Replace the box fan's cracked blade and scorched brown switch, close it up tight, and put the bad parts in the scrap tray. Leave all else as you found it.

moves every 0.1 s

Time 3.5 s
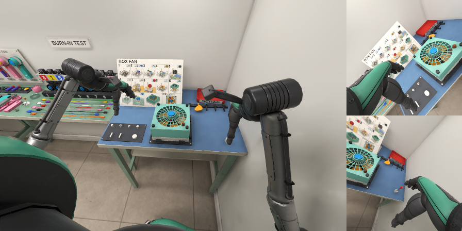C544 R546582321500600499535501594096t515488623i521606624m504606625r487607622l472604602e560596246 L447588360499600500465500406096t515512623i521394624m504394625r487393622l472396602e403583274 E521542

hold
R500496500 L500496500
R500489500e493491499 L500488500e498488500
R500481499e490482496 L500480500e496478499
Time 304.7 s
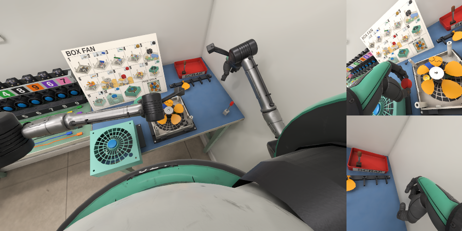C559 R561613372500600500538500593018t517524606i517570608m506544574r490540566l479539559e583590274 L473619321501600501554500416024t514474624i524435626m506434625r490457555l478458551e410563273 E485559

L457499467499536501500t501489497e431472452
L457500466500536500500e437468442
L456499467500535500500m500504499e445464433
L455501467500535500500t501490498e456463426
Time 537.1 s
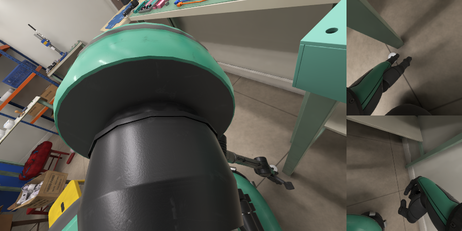C545 R546631189467594493593532484005t518532606i518561608m507544574r490540566l479539560e471587145 L505730280454579460440439448050t569412586i535354593m507341594r477352594l451377583e476599288 E580549

L505499481499506500500m500497494
L506500483499505500500
L506500485m499500499
L506499485500502500500m499501502
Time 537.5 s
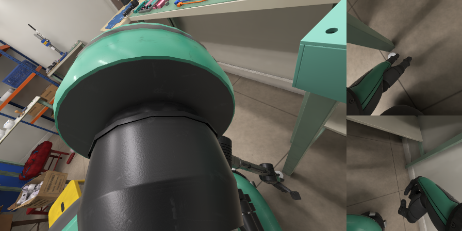C545 R546631189467594493593532484005t518532606i518561608m507544574r490540566l479539560e471587145 L507730273452579462437439452050t569412586i535354593m506341594r477352594l451377583e479600285 E580549

L505499487500502501500m499502502
L504500491m500501501
Lm500502502
Lm501503503
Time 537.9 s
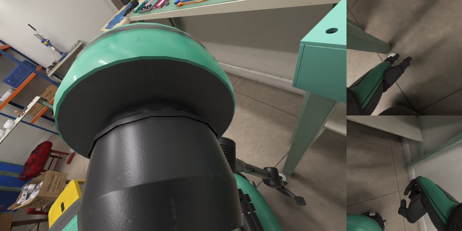C545 R546631189467594493593532484005t518532606i518561608m507544574r490540566l479539560e471587145 L509730270451579463437439452050t569412586i535354593m505341594r477352594l451377583e481600283 E580549

Lm501503504
Lm502502503
hold
Lm502503504
Lm502504506
Lm502505507
L500500501
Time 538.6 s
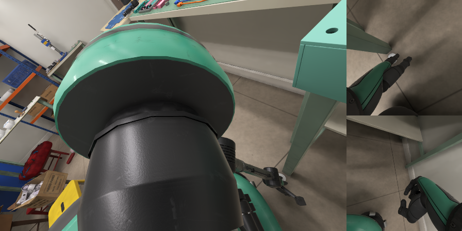C545 R546631189467594493593532484005t518532606i518561608m507544574r490540566l479539560e471587145 L509730270451579464436439452049t569412586i535354593m505342596r477352594l451377583e481600283 E580549

L502499501
L503499502498501502500
L502500502m502503504
L501501502
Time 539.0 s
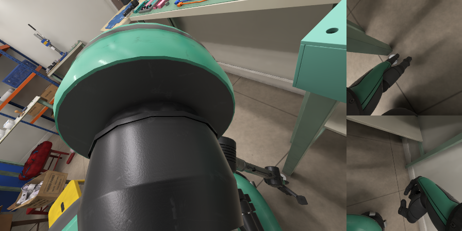C545 R546631189467594493593532484005t518532606i518561608m507544574r490540566l479539560e471587146 L511729271451580464436439453048t569412586i535354593m505344599r477352594l451377583e482600283 E580549

L500501501m502502502
L500500501m501502503
hold
L499500500498500502500m501502502
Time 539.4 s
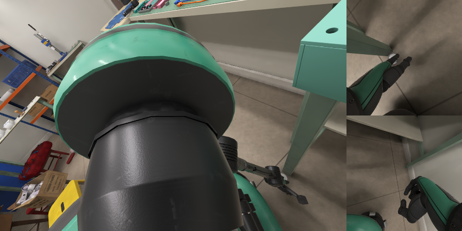C545 R546631189467594493593532484005t518532606i518561608m507544574r490540566l479539560e471587145 L511729271451580464436439453048t569412586i535354593m506344599r477352594l451377583e483599283 E580549

Lm501501501
Lm501500499
L498500500m501500500
hold
Lm500499499
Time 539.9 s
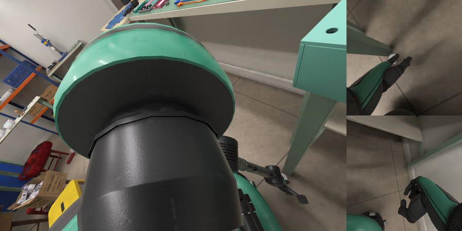C545 R546631189467594493593532484005t518532606i518561608m507544574r490540566l479539560e471587145 L511729271451579464436439453048t569412586i535354593m506345600r477352594l451377583e483599283 E580549

Lm500499498
L499499501m500499498
L501497502m500498497
L500495502m500498497
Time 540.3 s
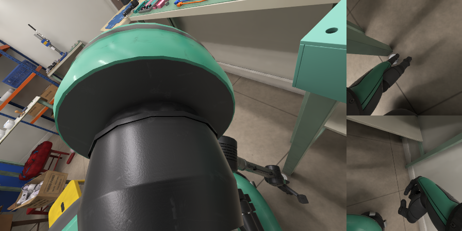C545 R546631189467594493593532484005t518532606i518561608m507544574r490540566l479539560e471587145 L511729271451579463437438453048t569412586i535354593m506345600r477352594l451377583e482599284 E580549

L499494501
L496494497
L493495495
L489497493
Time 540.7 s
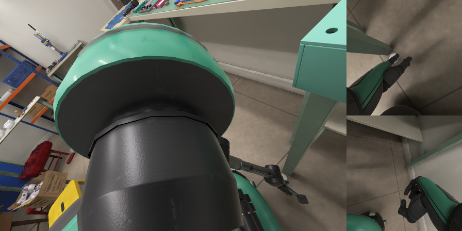C545 R546631189467594493593532484005t518532606i518561608m507544574r490540566l479539560e471587145 L509727270450578463437438454048t569412586i535354593m506345600r477352594l451377583e477600285 E580549

L488499492
L491501494
L497501497
hold
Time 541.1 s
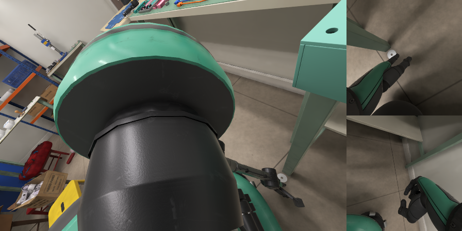C545 R546631189467594493593532484005t518532606i518561608m507544574r490540566l479539560e471587145 L506727268450578463437438454048t569412586i535354593m506345600r477352594l451377583e474600284 E580549

hold
hold
L499498498499499501500
L499497496498499503500
L499499496498500504500
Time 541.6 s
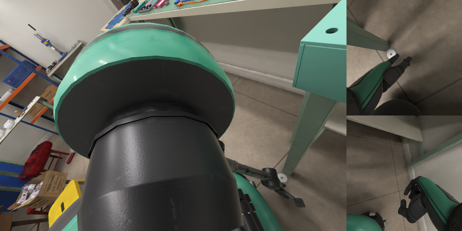C545 R546631189467594493593532484005t518532606i518561608m507544574r490540566l479539560e471587145 L506726267449577461439436454048t569412586i535354593m506345600r477352594l451377583e474600284 E580549

L500502498498500503500
L499504500
L500504500
L501503500
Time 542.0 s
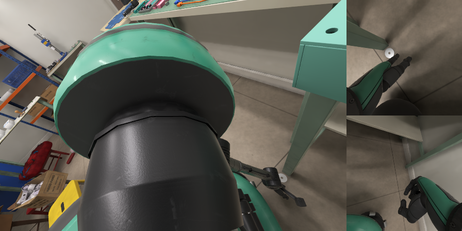C545 R546631189467594493593532484005t518532606i518561608m507544574r490540566l479539560e471587145 L505727267447574460441433455048t569412586i535354593m506345600r477352594l451377583e478600283 E580549

L503501502501501499500
L503501503
L502501502501500498500
L502501501501499498500
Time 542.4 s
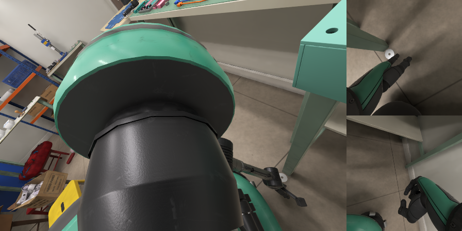C545 R546631189467594493593532484005t518532606i518561608m507544574r490540566l479539560e471587145 L507728267448576461439435455048t569412586i535354593m506345600r477352594l451377583e479600283 E580549

L501502501502500498500
L501502501
L502501501501500499500
L501500501
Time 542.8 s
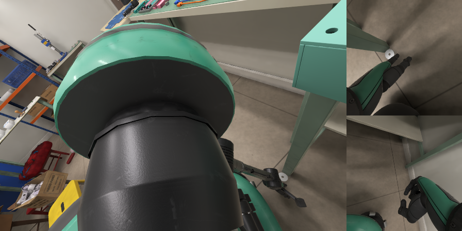C545 R546631189467594493593532484005t518532606i518561608m507544574r490540566l479539560e471587145 L507729268449578462438437453047t569412586i535354593m506345601r477352594l451377583e480600282 E580549

hold
hold
Lm499496495
Lm499496494
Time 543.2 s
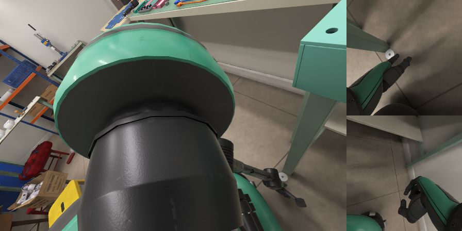C545 R546631189467594493593532484005t518532606i518561608m507544574r490540566l479539560e471587145 L507729268450578462438437453047t569412586i535354593m506345601r477352594l451377583e480600282 E580549

Lm500496494
Lm500495493
Lm501495493
Lm501495492
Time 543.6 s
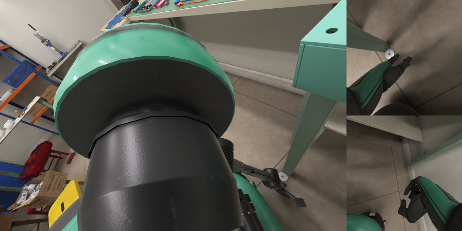C545 R546631189467594493593532484005t518532606i518561608m507544574r490540566l479539560e471587145 L507729268449578462438437453048t569412586i535354593m505344600r477352594l451377583e480600282 E580549

Lm501496492
L501498501m501495491
Lm502494491
L501498501m502494490
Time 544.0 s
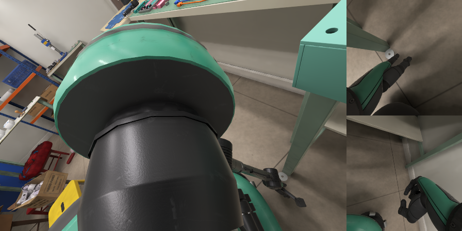C545 R546631189467594493593532484005t518532606i518561608m507544574r490540566l479539560e471587145 L507728268449577462438437453048t569412586i535354593m505344599r477352594l451377583e479600283 E580549

L501498501m502494489
L502497501
L502497501m502493488
L502497500501500498500m502493487
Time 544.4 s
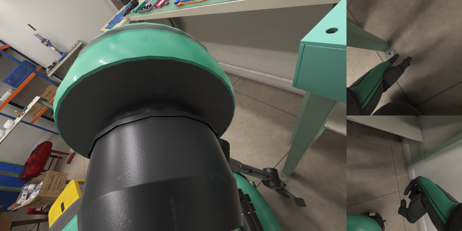C545 R546631189467594493593532484005t518532606i518561608m507544574r490540566l479539560e471587145 L507728268449577462439437453049t569412586i535354593m505343598r477352594l451377583e477600283 E580549

L502496500m502492486
L503496501m502492485
L504496501m502492485
L504496502m502492484
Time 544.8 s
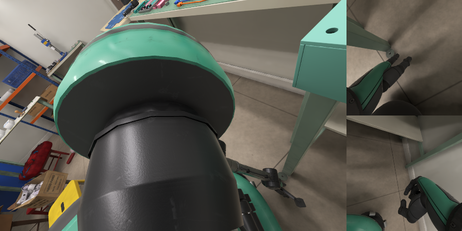C545 R546631189467594493593532484005t518532606i518561608m507544574r490540566l479539560e471587145 L506726268450578462438437453049t569412586i535354593m506342597r477352594l451377583e474600283 E580549

L504496502501501498500m502492484
L504496502
L505496502
L505496503
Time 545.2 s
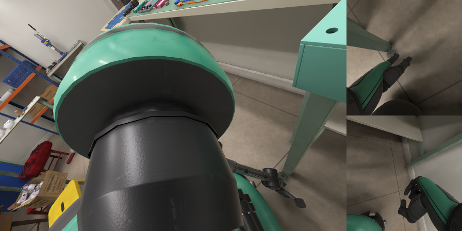C545 R546631189467594493593532484005t518532606i518561608m507544574r490540566l479539560e471587145 L507725268450578463438438452049t569412586i535354593m506342596r477352594l451377583e472600284 E580549

L505495503e497499507
L505495503
L505496502m501493485
L505497502m501493486
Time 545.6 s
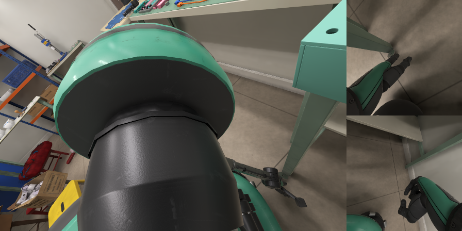C545 R546631189467594493593532484005t518532606i518561608m507544574r490540566l479539560e471587145 L508723269451579464437439452050t569412586i535354593m506340593r477352594l451377583e470599286 E580549

L505497503m501494487
L504497503m502495489
L502498502m502497493
L502497501m501499495
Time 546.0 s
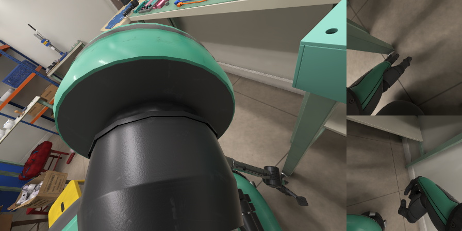C545 R546631189467594493593532484005t518532606i518561608m507544574r490540566l479539560e471587145 L509722270451579464437439452052t569412586i535354593m507336586r477352594l451377583e469599287 E580549

L502497501m500499496
L502497501m499504507
L502497502m499506510
L502497502m499505508
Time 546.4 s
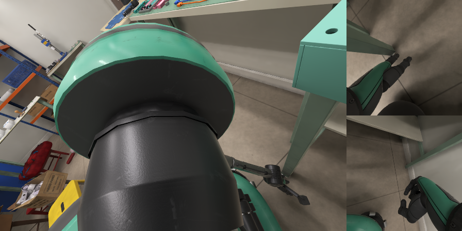C545 R546631189467594493593532484005t518532606i518561608m507544574r490540566l479539560e471587145 L510721270451579463437439453050t569412586i535354593m506341594r477352594l451377583e469599287 E580549

L502498502m499502503
hold
hold
hold
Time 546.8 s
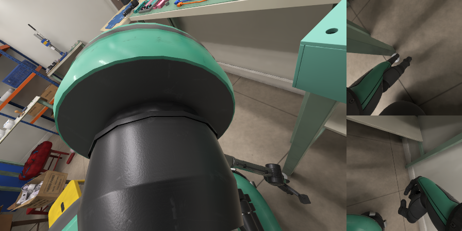C545 R546631189467594493593532484005t518532606i518561608m507544574r490540566l479539560e471587145 L511720271451579463437439453048t569412586i535354593m506343598r477352594l451377583e469599288 E580549

hold
hold
L497502498499500501500
L493505496
L491509494499500502500
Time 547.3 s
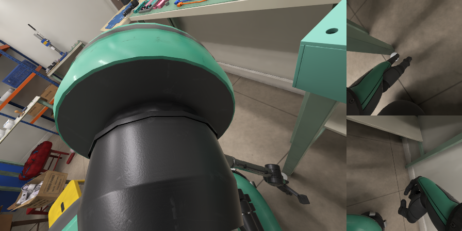C545 R546631189467594493593532484005t518532606i518561608m507544574r490540566l479539560e471587145 L509722270450578463437438453048t569412586i535354593m506343598r477352594l451377583e469599287 E580549

L492511494498500502500
L495510495498500502500
L496508497498500502500
L499507499
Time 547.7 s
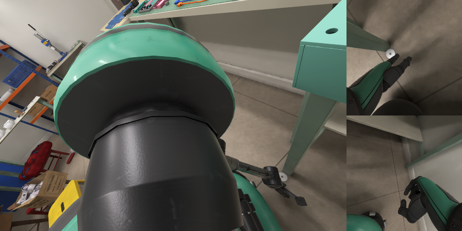C545 R546631189467594493593532484005t518532606i518561608m507544574r490540566l479539560e471587145 L506726268448575460440434455048t569412586i535354593m506343598r477352594l451377583e475600285 E580549

L500507500
L501505500501500500500
L502503501502500499500
L502502501502500498500
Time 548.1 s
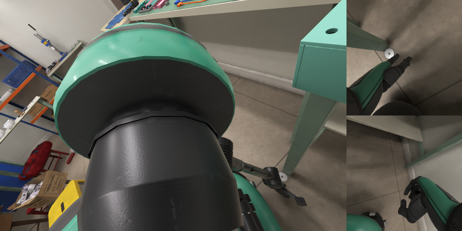C545 R546631189467594493593532484005t518532606i518561608m507544574r490540566l479539560e471587145 L507728268448576461440435454048t569412586i535354593m505343598r477352594l451377583e480600283 E580549

L502501501501500498500
L502501501501500498500
L502501502
hold
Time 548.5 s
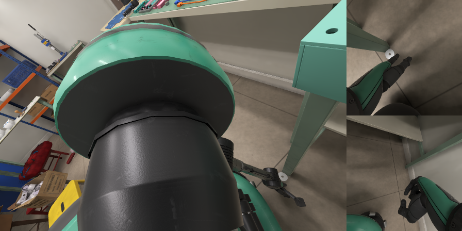C545 R546631189467594493593532484005t518532606i518561608m507544574r490540566l479539560e471587145 L507729268449578462438437453048t569412586i535354593m505345600r477352594l451377583e480600283 E580549

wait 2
Lm501497496
Lm501497495
Lm501496494
Lm501495493
Lm501493489
Lm500493489
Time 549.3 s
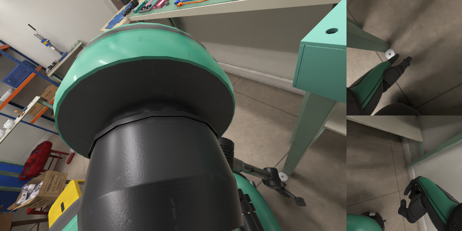C545 R546631189467594493593532484005t518532606i518561608m507544574r490540566l479539560e471587145 L507729269449577462438437453048t569412586i535354593m506345600r477352594l451377583e480600283 E580549

L501499500m500494490
L502498501m500494490
L501497501m500494489
hold
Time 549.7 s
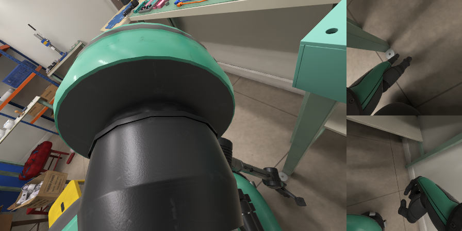C545 R546631189467594493593532484005t518532606i518561608m507544574r490540566l479539560e471587145 L507728268449577462438436454048t569412586i535354593m506345600r477352594l451377583e479600283 E580549

L501498501m500493488
L501497501501500498500m500492487
L501497501m500492485
L502497501m500491484
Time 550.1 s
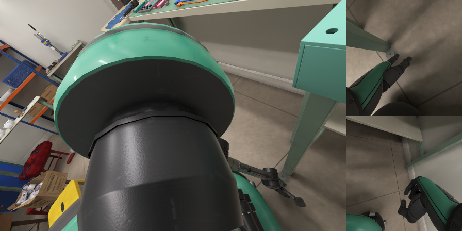C545 R546631189467594493593532484005t518532606i518561608m507544574r490540566l479539560e471587145 L507727268450578462438437453048t569412586i535354593m506344599r477352594l451377583e477600284 E580549

L502496502m500491483
L502496502m500490482
L503496502m500491482
L504497502501500498500m500491483
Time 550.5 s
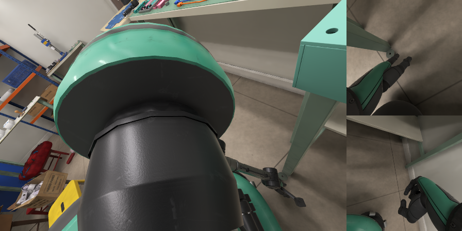C545 R546631189467594493593532484005t518532606i518561608m507544574r490540566l479539560e471587145 L507726268450578462438437453049t569412586i535354593m506343598r477352594l451377583e474600285 E580549

L504498503
hold
Lm500491483
Lm499491483
Lm499491483
Lm499491483
Lm499491483
Lm499491483
Lm499491483
L504498502m499491483
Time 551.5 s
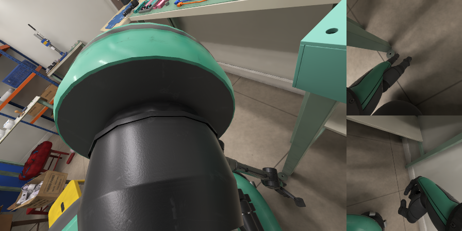C545 R546631189467594493593532484005t518532606i518561608m507544574r490540566l479539560e471587145 L507726268450578462437438453049t569412586i535354593m506343598r477352594l451377583e473600285 E580549

Lm499491483
L504497503m499491483
L504496503m500492484
L504496503m500492484
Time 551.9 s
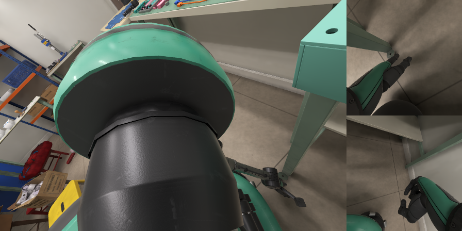C545 R546631189467594493593532484005t518532606i518561608m507544574r490540566l479539560e471587145 L507725268451578463437438453049t569412586i535354593m505342597r477352594l451377583e472599285 E580549

L504496504m500492484
L504496504m500492484
L504497504m500492484
L504497504
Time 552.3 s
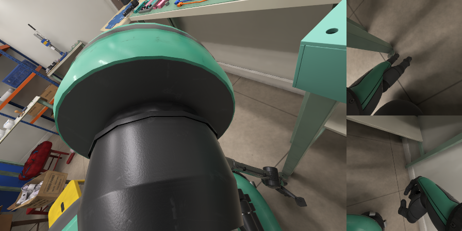C545 R546631189467594493593532484005t518532606i518561608m507544574r490540566l479539560e471587145 L508723269451579463437439453049t569412586i535354593m506341596r477352594l451377583e470599286 E580549

L504497504
L504497503
L502498502
L501498502m500498495
